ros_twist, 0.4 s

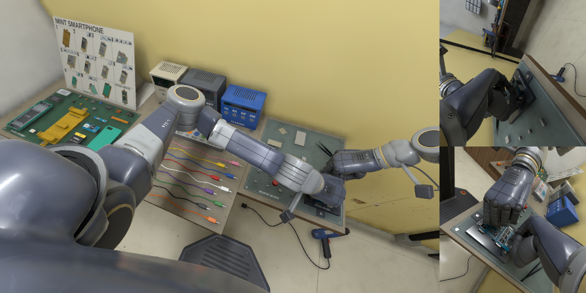R 449 -225 39, 0 0 -100, -16 99 0, 0, tips 21 44 81, 18 48 125, 6 44 75, -10 40 66, -23 38 59. L 393 -197 22, 46 -12 -88, 11 99 -8, 0, tips 17 -39 106, 19 -51 107, 6 -44 68, -10 -41 61, -21 -40 55. Base. Camera 100 25 566, 52 21 -83, 37 -93 0

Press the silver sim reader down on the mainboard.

right_twist: {linear: {x: 0.000, y: 0.000, z: 0.000}, angular: {x: 0.00, y: 0.00, z: 0.00}}
right_gripper: {position: 0.000}
right_thumb: {thumb_x: 0.000, thumb_y: 0.000, thumb_z: 0.000}
right_index: {index_x: 0.000, index_y: 0.000, index_z: 0.000}
right_middle: {middle_x: 0.000, middle_y: 0.000, middle_z: 0.000}
right_ring: {ring_x: 0.000, ring_y: 0.000, ring_z: 0.000}
right_little: {little_x: 0.000, little_y: 0.000, little_z: 0.000}
left_twist: {linear: {x: 0.000, y: 0.000, z: 0.000}, angular: {x: 0.00, y: 0.00, z: 0.00}}
left_gripper: {position: 0.000}
left_thumb: {thumb_x: 0.000, thumb_y: 0.000, thumb_z: 0.000}
left_index: {index_x: 0.000, index_y: 0.000, index_z: 0.000}
left_middle: {middle_x: 0.000, middle_y: 0.000, middle_z: 0.000}
left_ring: {ring_x: 0.000, ring_y: 0.000, ring_z: 0.000}
left_little: {little_x: 0.000, little_y: 0.000, little_z: 0.000}
cmd_vel: {linear: {x: 0.000, y: 0.000}, angular: {z: 0.000}}
